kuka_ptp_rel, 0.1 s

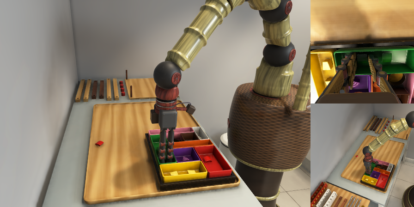R joints -47 32 29 73 1 45 27, 485 485 901, -1 0 -100, 33 -94 -1, 30. Torso joints 247. Base. Camera 422 1164 1379, 13 -91 -39, -99 -15 3

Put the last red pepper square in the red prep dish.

PTP_REL {A1 0.01, A2 -0.61, A3 -0.30, A4 0.15, A5 -0.01, A6 0.76, A7 0.00}
